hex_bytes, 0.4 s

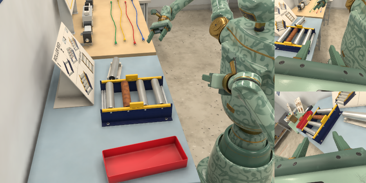R 80 689 1440, -40 36 -84, -76 39 52, 70. L 266 593 909, -24 42 88, 97 20 17, 55. Camera 879, -1 58 81, 100 2 0

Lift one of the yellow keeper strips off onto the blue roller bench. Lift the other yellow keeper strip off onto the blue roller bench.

8B7957B66B197668D1B0D72F5F59F892A62B54CB0B
